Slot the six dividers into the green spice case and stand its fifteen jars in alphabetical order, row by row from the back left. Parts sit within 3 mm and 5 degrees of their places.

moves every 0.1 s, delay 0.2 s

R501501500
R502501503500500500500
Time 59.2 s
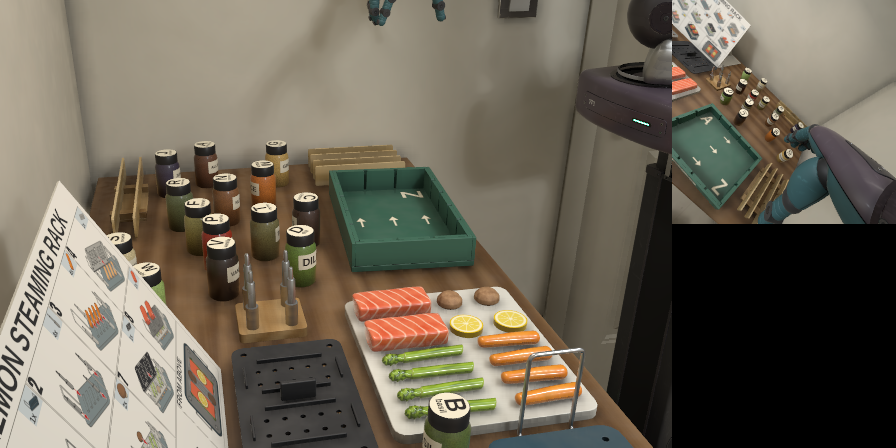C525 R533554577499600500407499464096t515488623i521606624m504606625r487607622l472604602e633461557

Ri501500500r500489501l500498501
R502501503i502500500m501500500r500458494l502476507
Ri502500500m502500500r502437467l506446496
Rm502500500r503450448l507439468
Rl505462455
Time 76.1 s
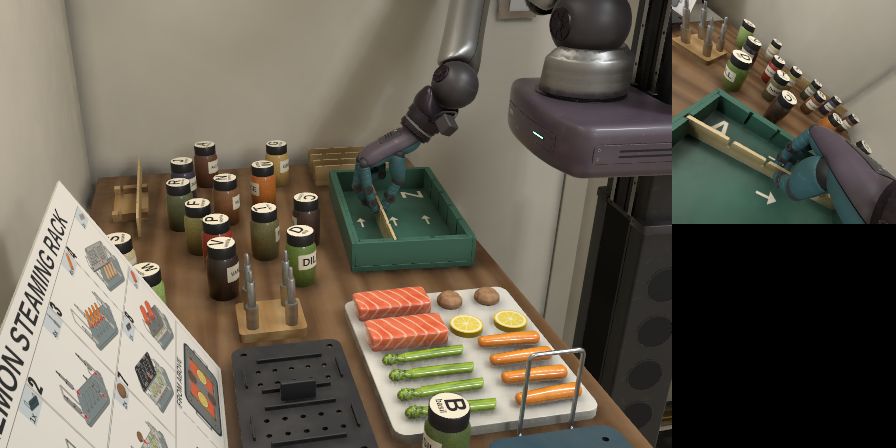C525 R519626539496600498400496495003t515535624i524553626m506554625r490542556l478541551e568520609

R486460503t500492500i500513500m500511501r500499504l500499503e514443477
R472456506t500496500r500498507l501498506e513436468
R455461509500498501500i500501499l500499504
R443470511500497501500t500501500r500500503l500500503
R435480513500497501500r500500502l500500502
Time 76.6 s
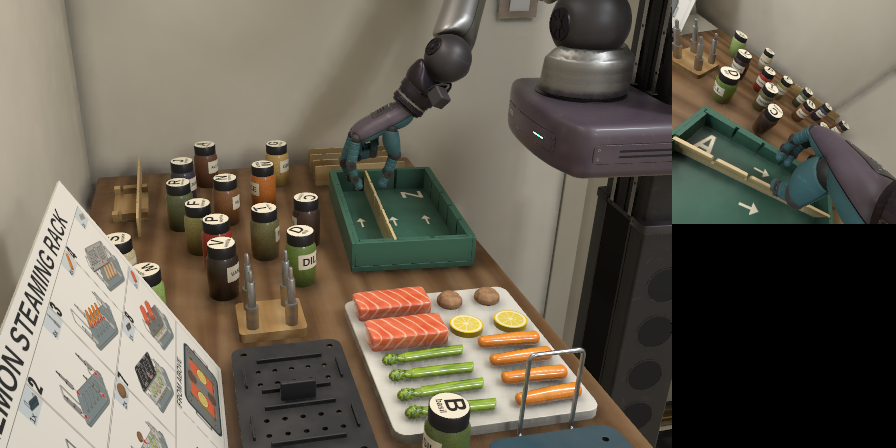C525 R512613541496600498400496495025t515526624i524567626m506566626r490540563l479540557e572500601

R430487514500497501500r500500502e473484474
R429493515500497501500
R429496515500497501500r500500501l501500501
R429497515500497502500r500500501
R429498515501497502500
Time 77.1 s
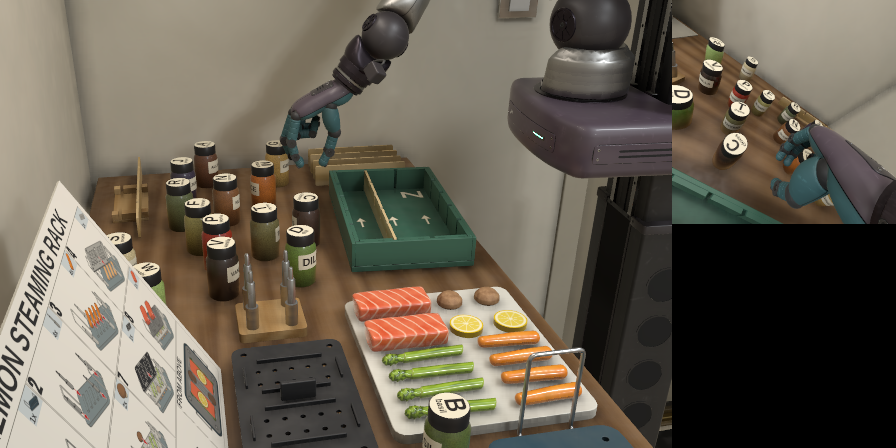C525 R485608546496600498401495490025t515527624i524567625m506567626r490540565l479539559e561492589

R430499515501497502500
R430499515501496501500
R429498515500496501500
R428497515500497502500
R428496515501497502500
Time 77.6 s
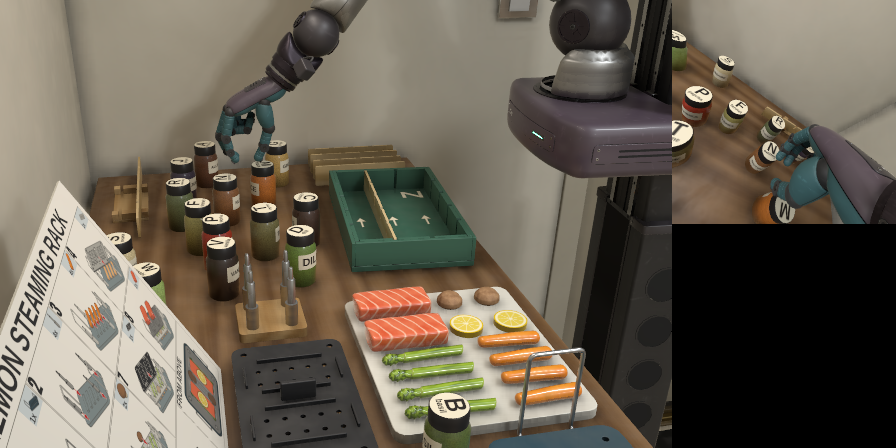C525 R457608552495600498401495486025t515527624i524567625m506567626r490540566l479540559e543491571

R429498515501497502500e454529450
R430502515501497502500
R431507515501497501500
R434517514501498501500
R440526513
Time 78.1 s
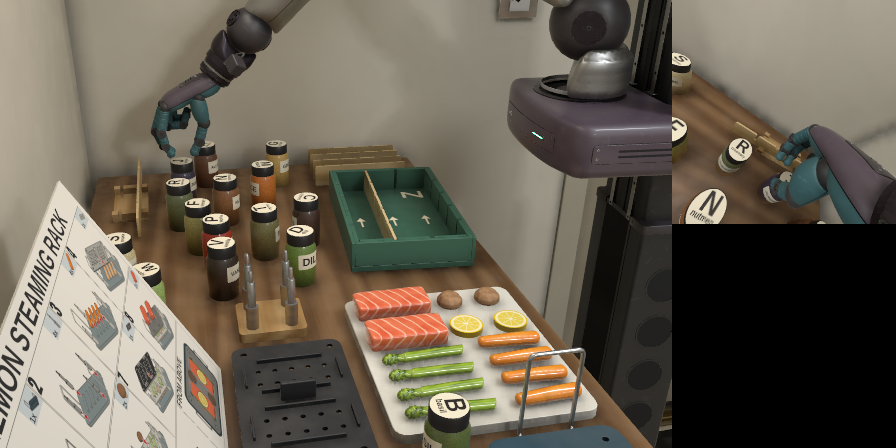C525 R428609558493600498402493482025t515527624i524567625m506567626r490540566l479540559e524503552

R456532509
R473533506
R487524504
hold
R499505501500500501500
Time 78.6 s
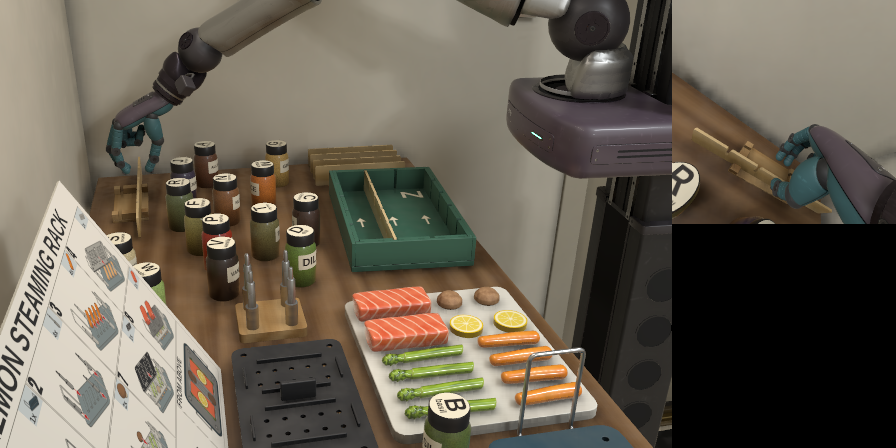C525 R411620562494600498402493480025t515527624i524567625m506567626r490540566l479540559e513525549

hold
hold
hold
R502506501500498500500t500505500i500495500m500494500
R502512501500497500500
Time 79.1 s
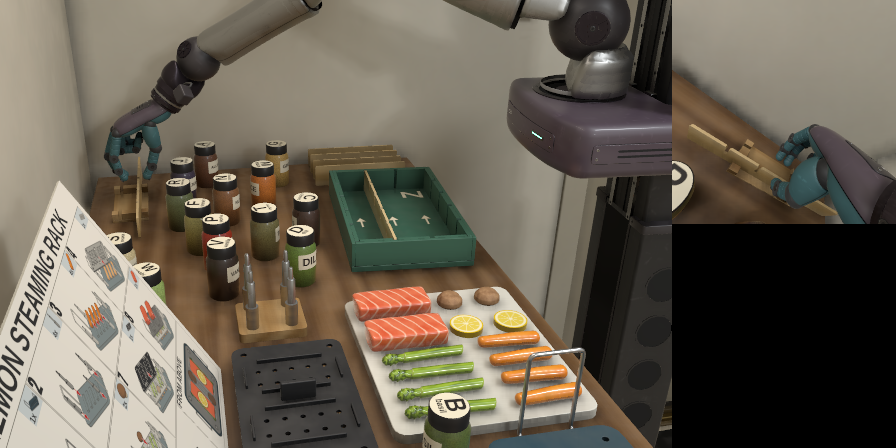C525 R410621562493600498402493480025t515527624i524567625m506567626r490540566l479540559e513527550

R502517501i500495500m500494500
R502518500t500504500i500495500m500494500
R501514500t500504500i500495500m500494500
R501509500t500504500i500495500m500494500
Rt500504500i500495500m500494500
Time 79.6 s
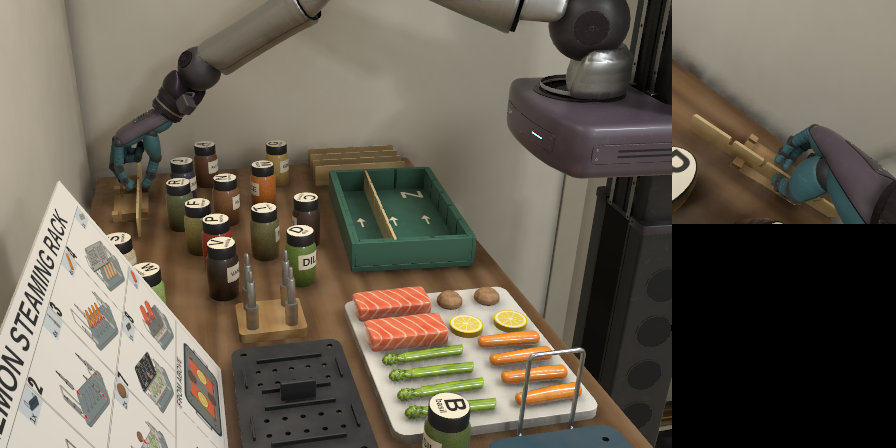C525 R410627562493600498403493478009t515534624i524559626m506557626r490540566l479540559e512531551

R501501500t500504500i500495500m500495499
Ri500494500m500499499
Rt500504498i499498499m500497498
Rt501509496i499497497m499495497r500500497l500500498
Rt501513495i498496497m499493497
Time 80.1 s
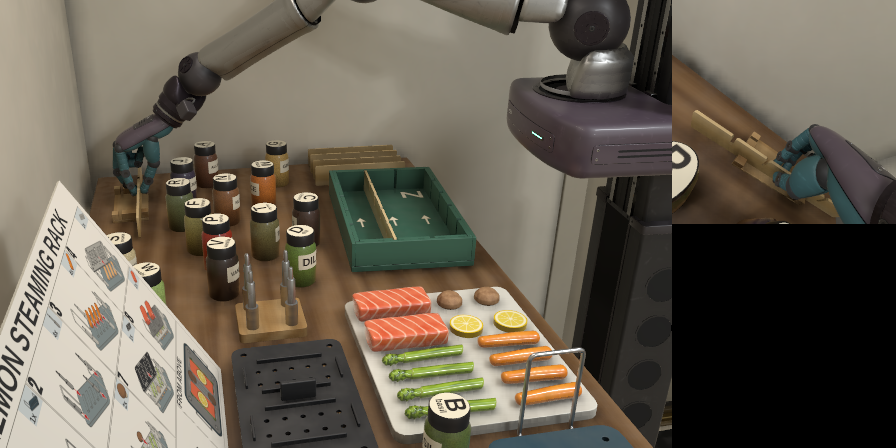C525 R410628562493600498403493478001t515537625i524553626m507553626r490540566l479540559e512532552

R501496500t501512496i499496498r500500497l500500497
R501485500r500500497
R502469500r500500497l501501498
R505451499r500500497l501501498
R511439499e512453489
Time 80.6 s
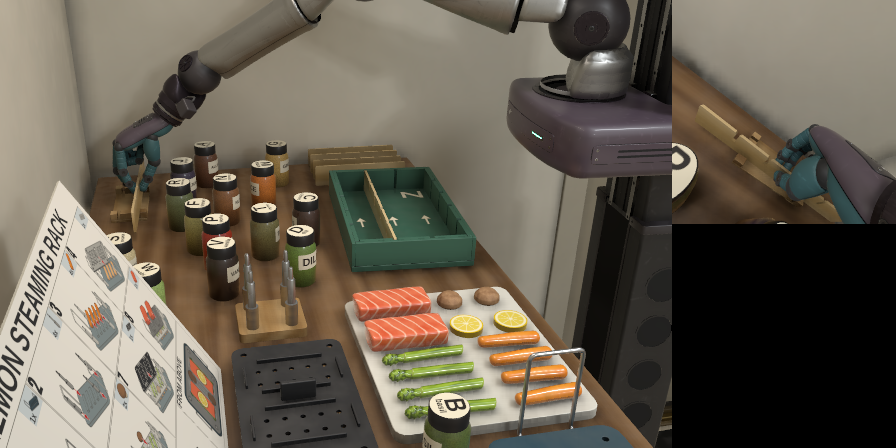C525 R410625562493600498403493478000t515538624i523553625m506552625r490540561l479540556e513530551

R525438497r500500497l500500498
R541444496500501500500
R557459495r500501498l500500498
R568473494500502500500
R574487493
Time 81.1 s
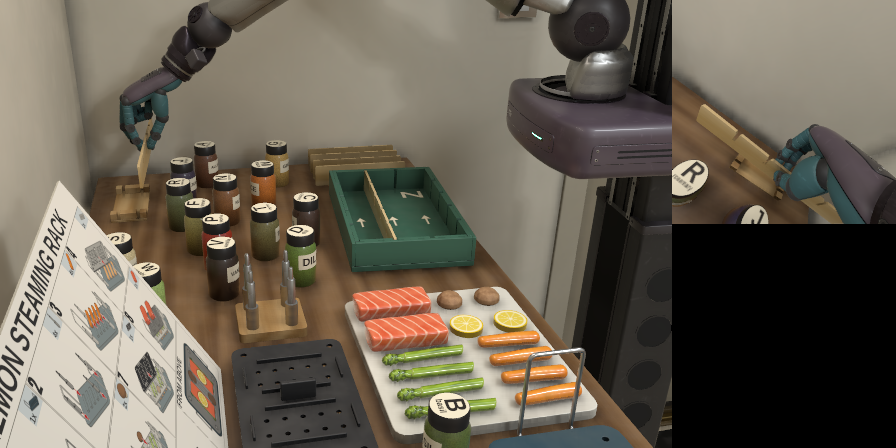C525 R420603561492600498403492479000t515538624i523553625m506552625r491540558l479540553e522506550

R577496492500502499500r499501499l500501499
R577502492
R577505492500502499500
R572506493r500501499
R568507493500501499500
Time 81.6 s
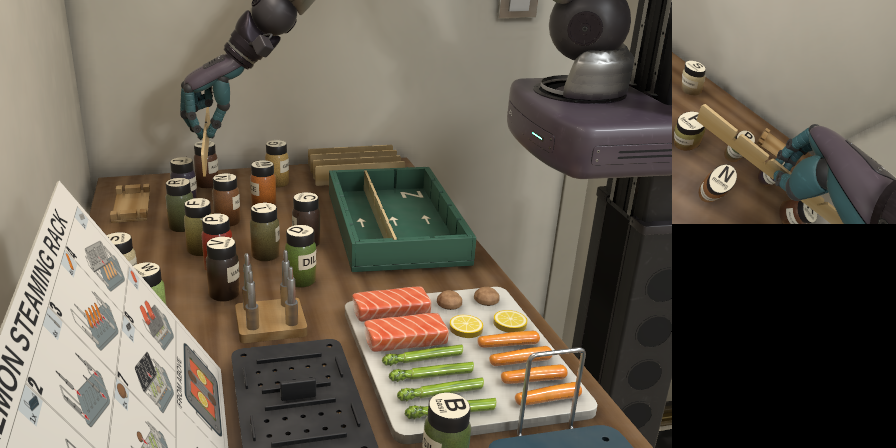C525 R449601559492600499402492481000t515538624i523553625m506552625r490542557l478541551e541488562

R566506493500501499500
R568505493
R572504493500501500500e563522564
R574503492e564522555
R575503492500502501500
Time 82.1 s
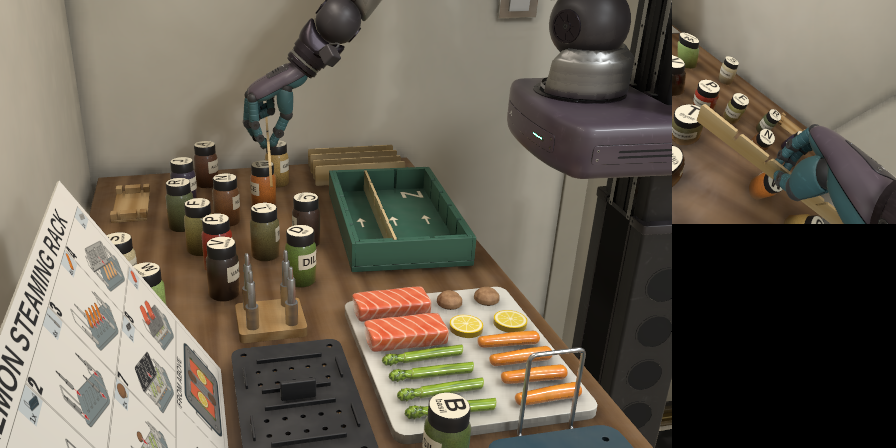C525 R477604556493600499402493483000t515538624i523553625m506552625r490542556l478542551e563491589

R575504492
R575505492500502500500
R575505492499502500500e563516519
R570505492e561516514
R560505493499502500500e555515510
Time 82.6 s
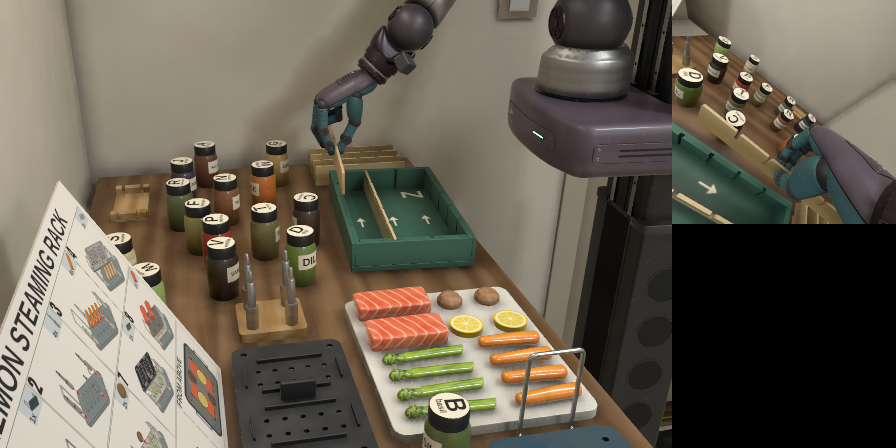C525 R506606554493600499401493486000t515538624i523553625m506552625r490542556l478542551e588499603

R544503495e541510504
R526502496
hold
hold
hold
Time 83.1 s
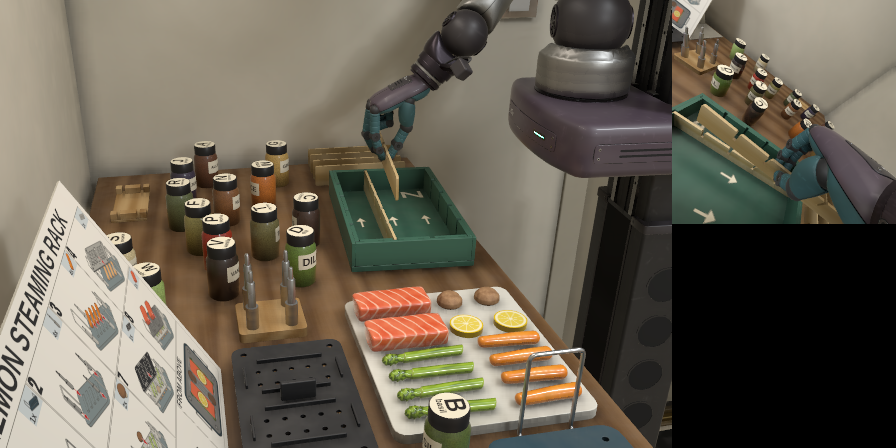C525 R523607552492600499401492488000t515538624i523553625m506552625r490542556l478542551e604503606

hold
B497503500
Rt500510496 B489511499
B479523498
B472532498
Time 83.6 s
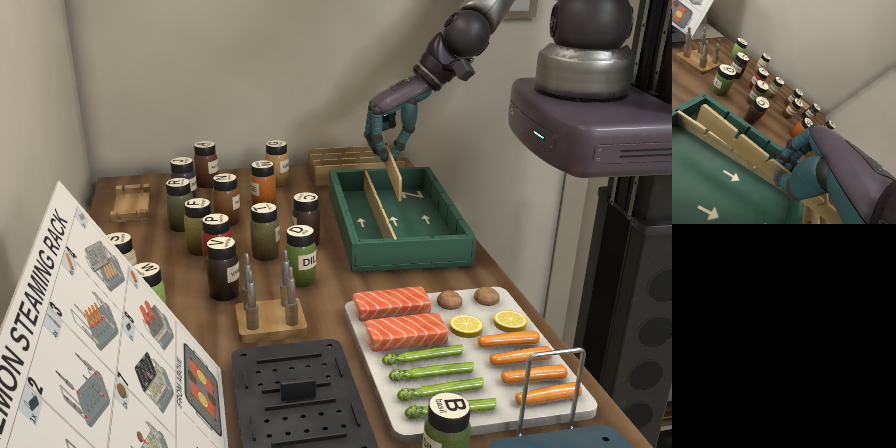C525 R524608551493600498401493488000t515538624i523553625m506552625r490542556l478542551e606503604

B470535498
B474529498
B484517499
hold
hold
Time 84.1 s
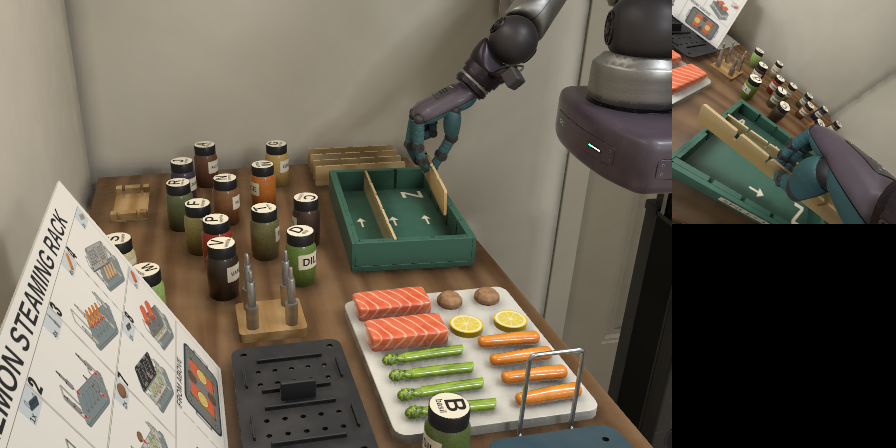C525 R541607537492600499401492488000t515538623i523553625m506552625r490542556l478542551e622503591

hold
hold
hold
hold
hold
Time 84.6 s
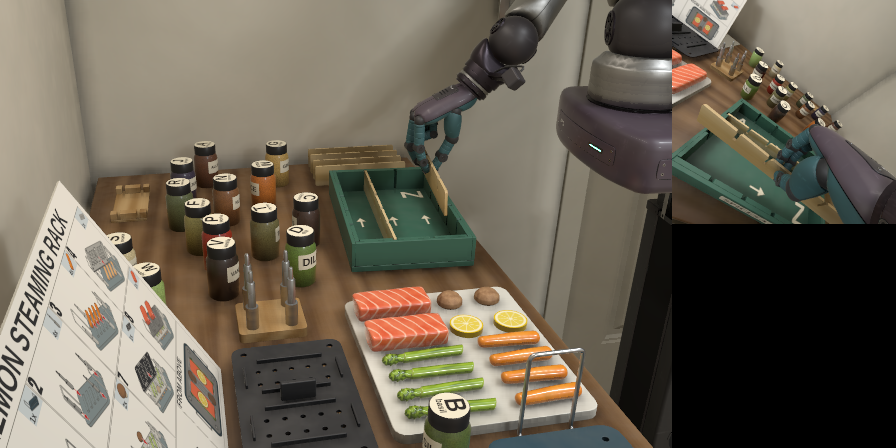C525 R540608538493600499401492488000t515538623i523553625m506552625r490542556l478542551e621503592

hold
R493505502
R487510504
R482514506
R481514506
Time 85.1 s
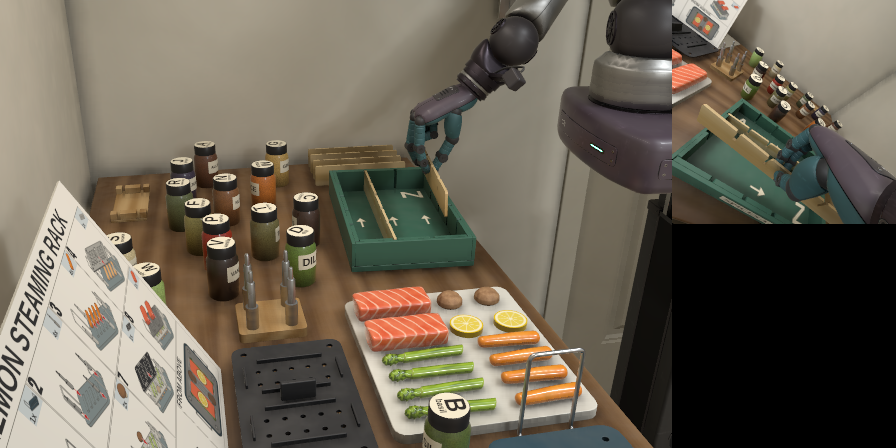C525 R539609538492600499401492488000t515538623i523553625m506552625r490542556l478542551e620504593

R486510504
hold
hold
hold
hold
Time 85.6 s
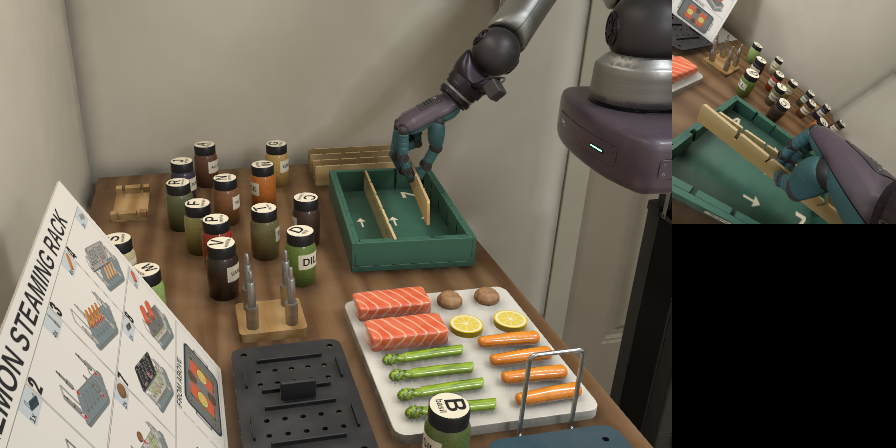C525 R533613540493600499401492488000t515538623i523553625m506552625r490542556l478542551e614509595

hold
hold
hold
R500500499t499510497m500493496
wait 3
R500503499503496502500
R500506499505493504500
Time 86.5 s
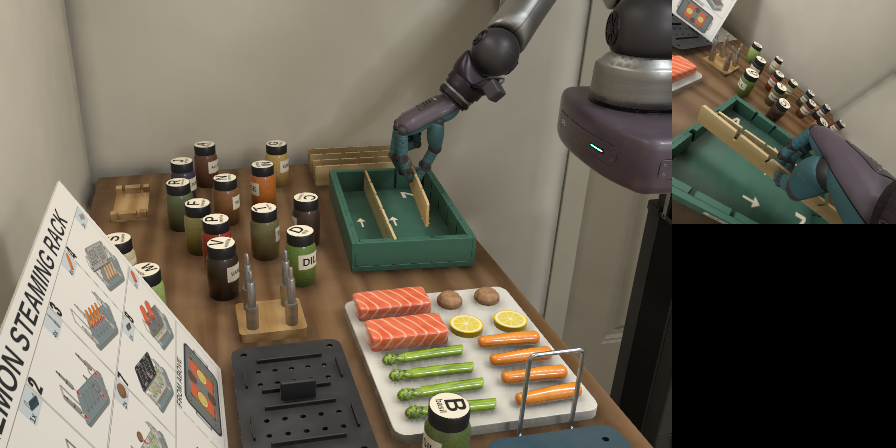C525 R533613540493600499401492488000t515538624i523553625m507552625r490542556l478542551e614509595

R500507499504493504500
R500506499
R500506499501498501500
R500507499501499500500
R501506498e498512504
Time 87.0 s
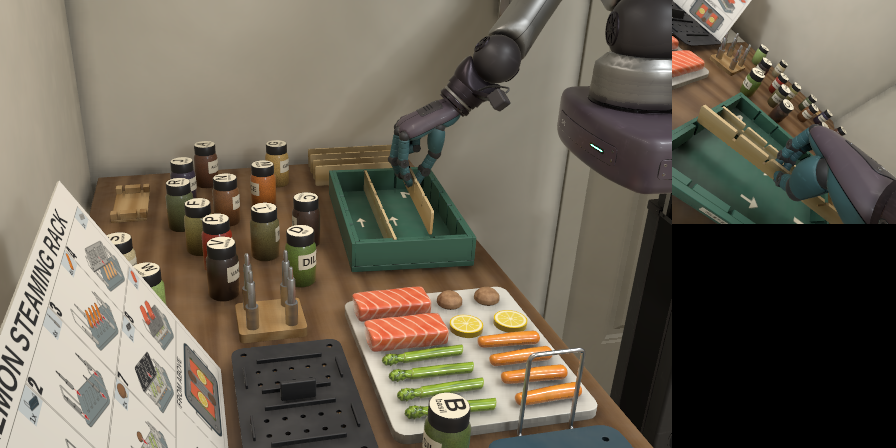C525 R533615540489599502402489481000t515538624i523553625m507552625r490542556l478542551e615514597

R501505498501500500500i499497499m499494497e499511504
R501505499499500500500
R500506500498500500500
hold
hold
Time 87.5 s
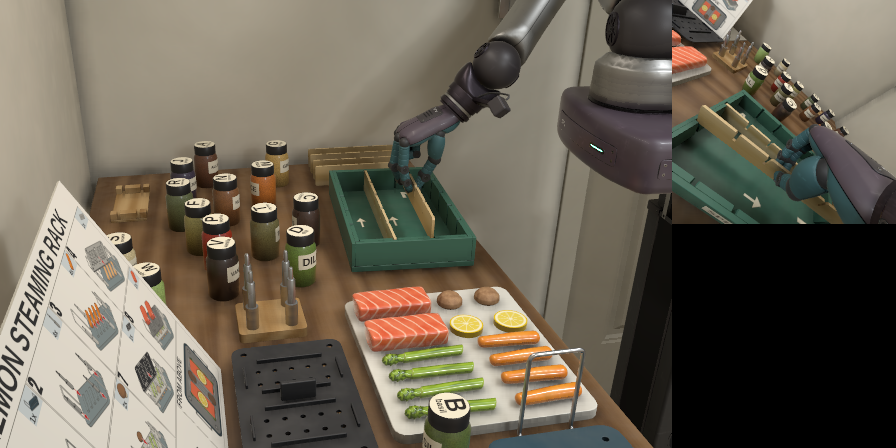C525 R533618540489599502402490481000t515538624i523553625m507552625r490542556l478542551e614517599

hold
hold
R501498499500500501500
R501497499500500502500
R501496499
R501497500499500501500
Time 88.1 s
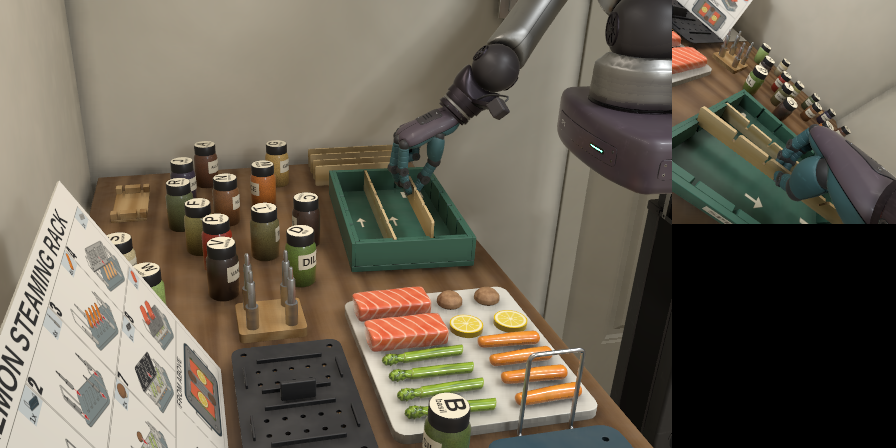C525 R533618540488599501402489481000t515538624i523553625m507552625r490542556l478542551e615519599

R501500500497500501500
R501503501497500500500
R500504500497500500500
hold
R500501500
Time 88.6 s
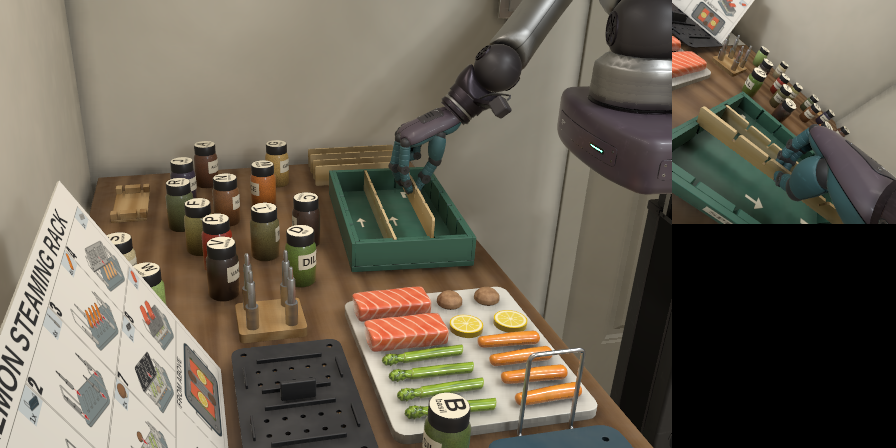C525 R533618540487599498403487481000t515538624i523553625m507552625r490542556l478542551e618520600

hold
hold
hold
R501502499500500501500
R501504499500500502500
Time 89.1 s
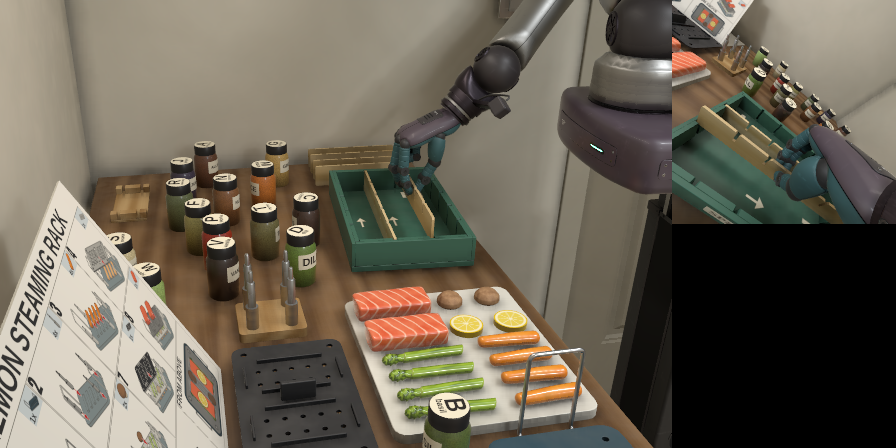C525 R533618540487599497403487481000t515538624i523553625m507552625r490542556l478542551e618520600

R501507499
R501509500
R500511500
R500511499
R500511499
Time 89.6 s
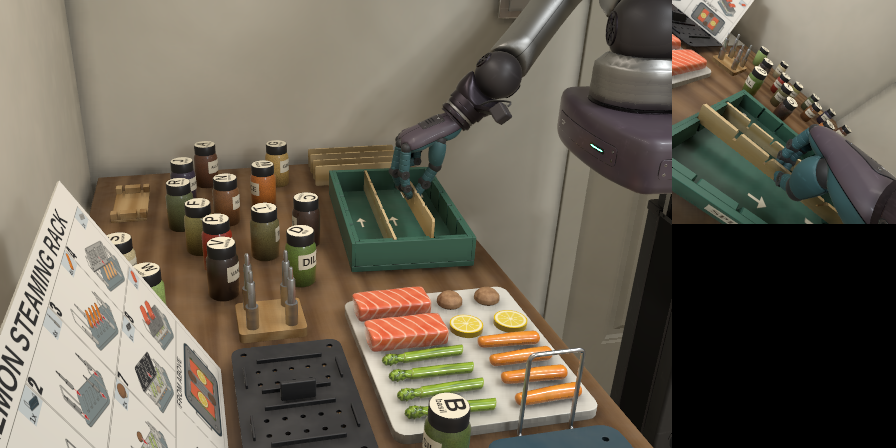C525 R533621540486599497403485481000t515538624i523553625m507552625r490542556l478542551e619525601

R500511499
R500511499
R500511499
hold
hold
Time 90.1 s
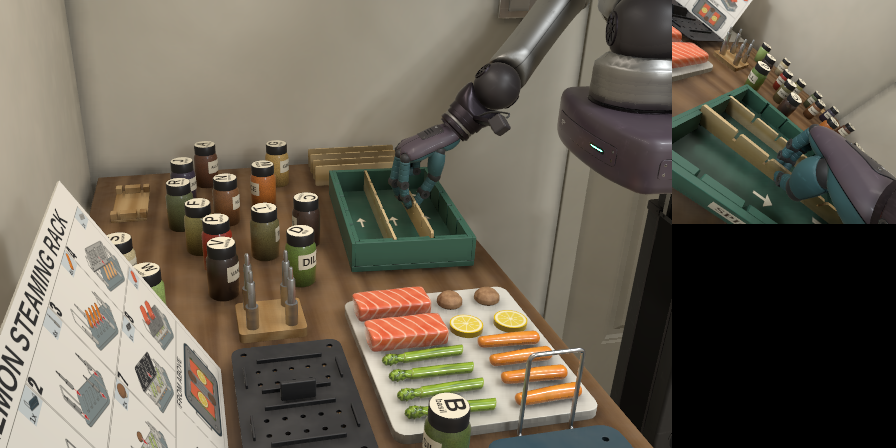C525 R533626540486599497403485481000t515538624i523553625m507552625r490542556l478542551e619531603

Rt500511497i500497499
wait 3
R500501500t500508497i500498499m499495497
Rt500503499i500499500m500498499e502505500
R500500500t500499500i500501500m500501500
R500495500t500497500i500503500m500503500
R500483500t500495500i500505500m500505500
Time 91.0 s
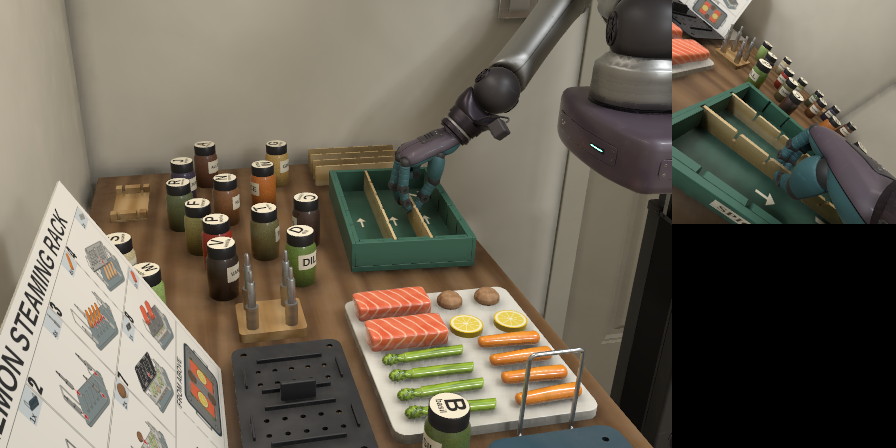C525 R533627540486599497403485481001t515538624i524554625m507553625r490542556l478542551e619533603

R499470502500501500500t500488500i500511500m500514500r500500503l500499501
R496464512500505500500t500491500m500512500r500499504l500498505
R492466524500510500500t500495500m500507500r500498507l500499504e509453484
R489475534500516499500r500499504l500499503e509468488
R488485538499521499500t500501500r500501503l500500502e507484493
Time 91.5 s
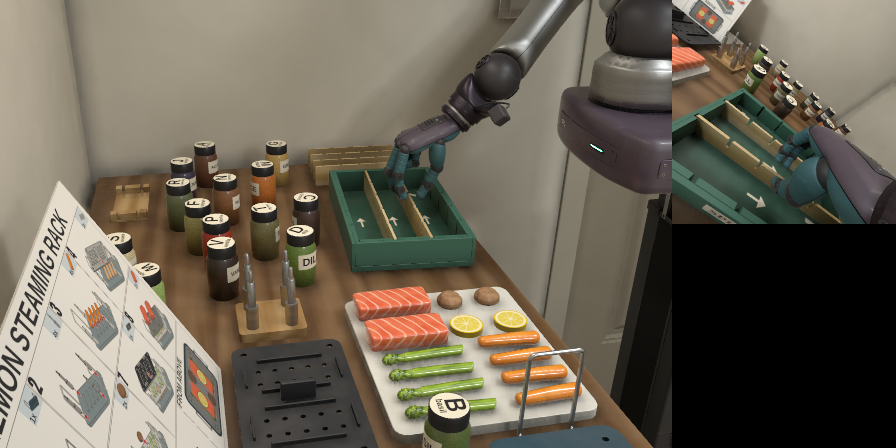C525 R532618542486599498402486484024t515527624i524565625m507566625r490542559l478540554e620519599

R487494539499524499500r500500502e503498499
R487499540499525499500r500499503l501500502e499505502
R487502539499526499500e496509504
R487504540500526499500l500500502e492511505
R487505539500526499500l500500502e489512505
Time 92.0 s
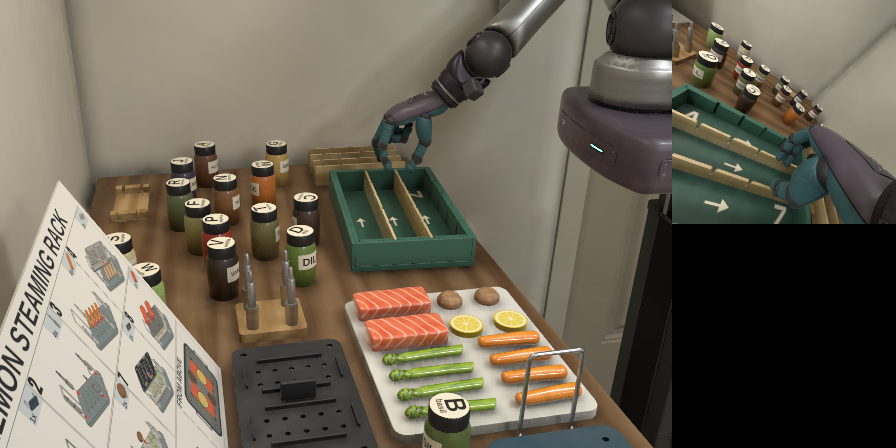C525 R528613557487599500402487513024t515527624i524566625m507566625r490540565l478540558e622516598

R487505539500526499500e487512505
R487505539500526499500e485511505
R487505539500526499500e483511505
R487505539500526499500e481511504
R487505539500526499500e479510503
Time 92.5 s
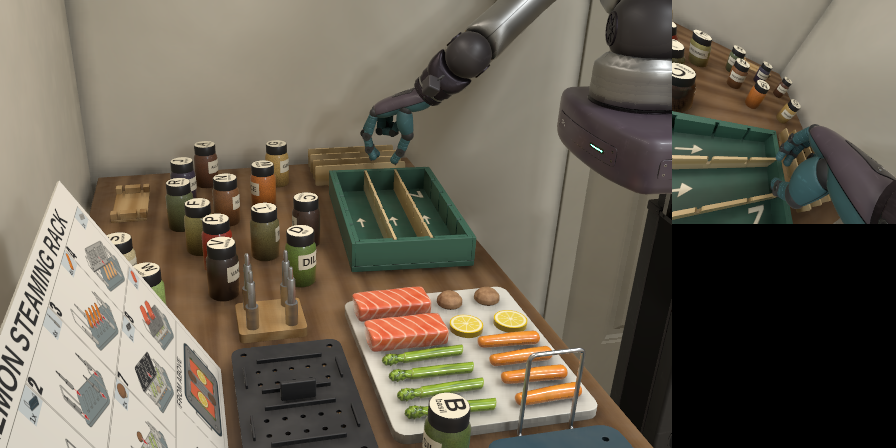C525 R522615573489599504412489547024t515527624i524566625m507566625r490540566l478539560e617521600

R487505539500526499500e479510503
R487505539500526499500e479510503
R487505539500526499500e477511502
R487505539500526499500e475511501
R487505539499526499500e474511500
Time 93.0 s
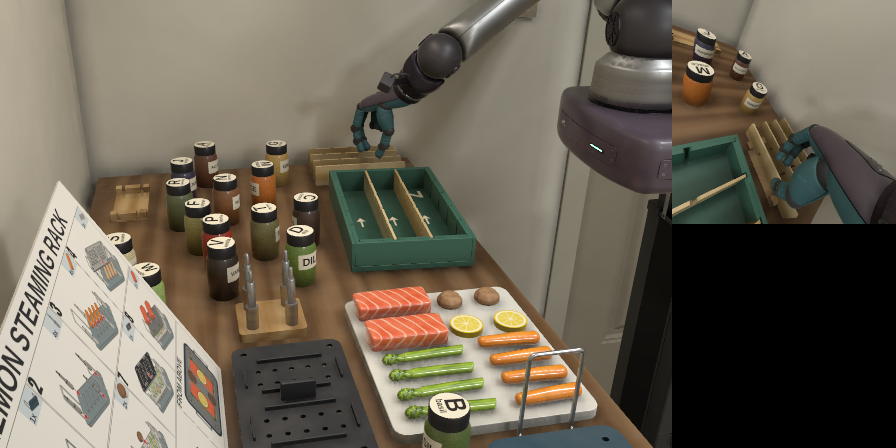C525 R517618589493600506434490575024t515527624i524566625m507566625r490540566l478539560e609525601

R487505539499526499500e475512500
R487505539500526499500e475512500
R487504538500525499500e474514499
R489504533500522499500e477513499
R491503526500518499500
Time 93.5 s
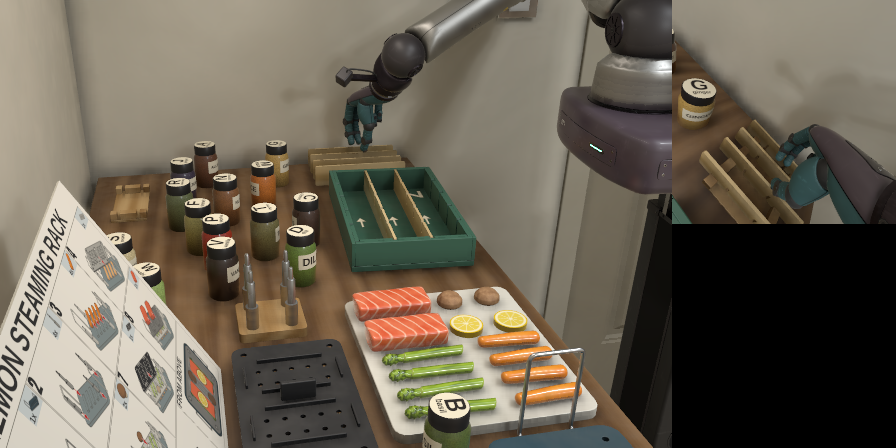C525 R512620605496600507465492593024t515527624i524566625m507566625r490540566l478539560e599530602

R495502516
R498500508500506500500
hold
hold
hold
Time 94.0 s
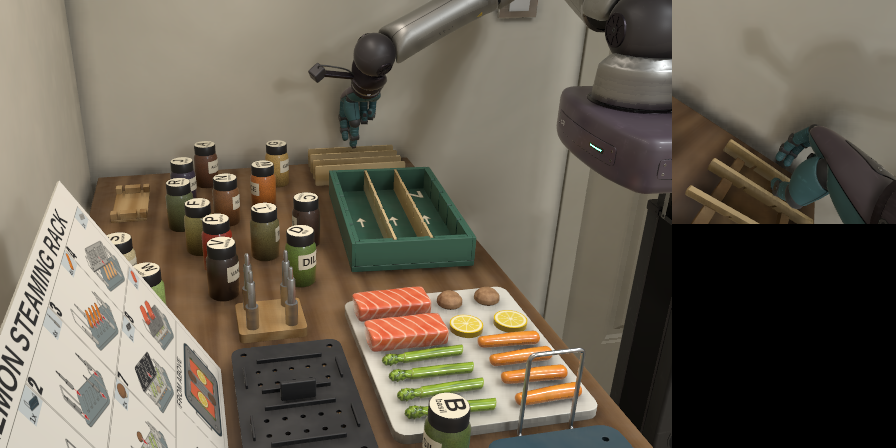C525 R509621614499600507483493598024t515527624i524566625m507566625r490540566l478539560e594532601

hold
hold
hold
R502499499
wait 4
R500505500t500504500i500495500m500495500
R499511501
